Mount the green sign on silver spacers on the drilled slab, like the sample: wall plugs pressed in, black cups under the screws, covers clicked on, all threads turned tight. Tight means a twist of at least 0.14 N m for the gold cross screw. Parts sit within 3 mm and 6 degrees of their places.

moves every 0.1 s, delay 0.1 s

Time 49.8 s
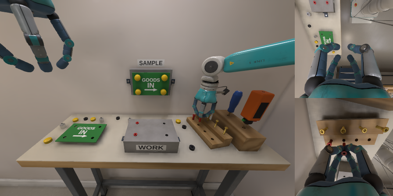C525 R562563343501600499441500419005t500491623i510500622m500509622r492500623e601488286 L452504298500600500570500429030t500522623i522500623m500478623r478500623e383458279 E500525

R479478495500503500500
R469479494500504500500
R459482492500504500500
R452483491500504500500
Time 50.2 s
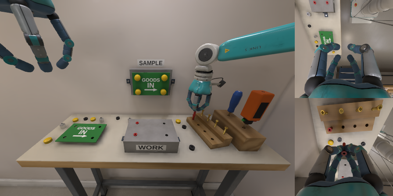C525 R553555341501600499437499422005t500491623i510500622m500509622r492500623e599484288 L452504298500600500570500429030t500522623i522500623m500478623r478500623e383458279 E500525

R450485490500505500500
R451486490500505500500
R456490492500504501500
R464496493500504501500
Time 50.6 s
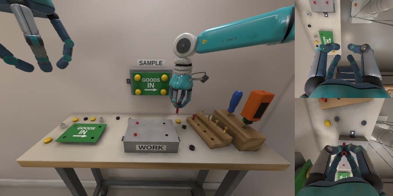C525 R529548337501600499432500427005t500491623i510500622m500509622r492500623e586482293 L452504298500600500570500429030t500522623i522500623m500478623r478500623e383458279 E500525

R475503495500503500500
R484509496500502500500t500508495i489499494m501488493r511499494
R491514498
R497516499
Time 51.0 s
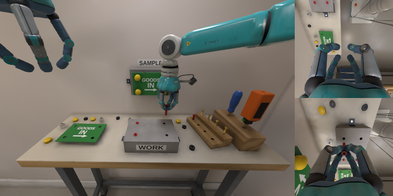C525 R519551336500600498428499430005t500492622i510500622m500509622r492500623e577483294 L452504298500600500570500429030t500522623i522500623m500478623r478500623e383458279 E500525

R500512499
R500507499
R500504499
R500503499t500508496i489499494m501487493r511499494
